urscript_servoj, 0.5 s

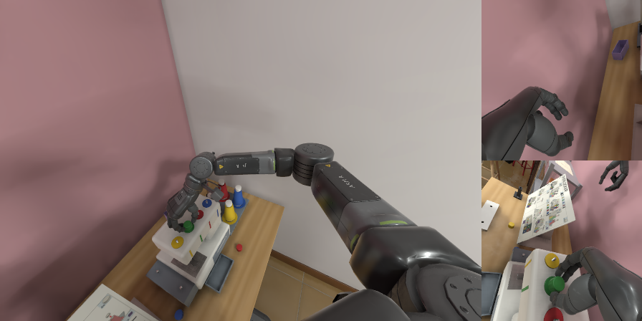R joints 78 21 -90 90 -75 59 133, 394 50 273, 0 -1 -100, -31 95 -1, 25, tips 16 26 125, 24 67 126, 6 65 126, -10 43 56, -22 42 51. L joints 85 124 -84 126 92 -53 3, 251 501 382, 0 0 -100, -100 0 0, 28, tips 16 -25 124, 24 -68 125, 7 -68 125, -10 -40 66, -21 -39 59. Torso joints 399. Base. Camera 70 -26 781, 72 -26 -64, -33 -94 0
servoj([1.3590, 0.3622, -1.5671, 1.5659, -1.3111, 1.0245, 2.3169]) # right
rq_move(189) # right
set_thumb([0.016, 0.026, 0.125]) # right
set_index([0.024, 0.067, 0.126]) # right
set_middle([0.006, 0.065, 0.126]) # right
set_ring([-0.010, 0.043, 0.056]) # right
set_little([-0.022, 0.042, 0.051]) # right
servoj([1.4811, 2.1690, -1.4612, 2.2047, 1.6006, -0.9212, 0.0528]) # left
rq_move(181) # left
set_thumb([0.016, -0.025, 0.124]) # left
set_index([0.024, -0.068, 0.125]) # left
set_middle([0.007, -0.068, 0.125]) # left
set_ring([-0.010, -0.040, 0.066]) # left
set_little([-0.021, -0.039, 0.059]) # left
set_torso([0.399])
set_base([0.000, 0.000, 0.0000])

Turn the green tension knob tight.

servoj([1.3785, 0.0318, -1.5587, 1.0823, -1.1283, 1.6715, 1.2923]) # right
rq_move(154) # right
set_thumb([0.016, 0.020, 0.125]) # right
set_index([0.023, 0.073, 0.125]) # right
set_middle([0.007, 0.073, 0.126]) # right
set_ring([-0.010, 0.040, 0.062]) # right
set_little([-0.021, 0.039, 0.058]) # right
set_index([0.024, -0.067, 0.125]) # left
set_ring([-0.010, -0.041, 0.066]) # left
set_base([0.000, 0.000, 0.0001])
